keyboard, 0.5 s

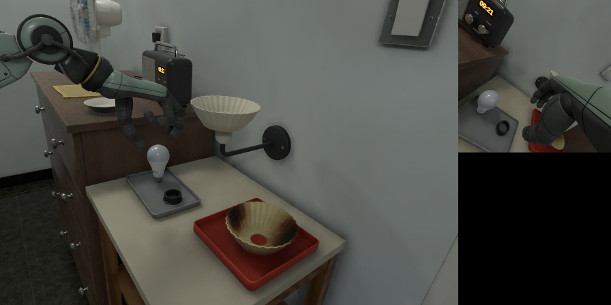R -142 231 582, 25 96 10, 80 -27 54, 56, tips 19 18 149, 31 93 150, 8 94 149, -13 48 79. Camera 421, 3 40 91, 100 -9 0

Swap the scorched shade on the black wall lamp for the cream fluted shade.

> d24 f101 w26 k5 q6 j12
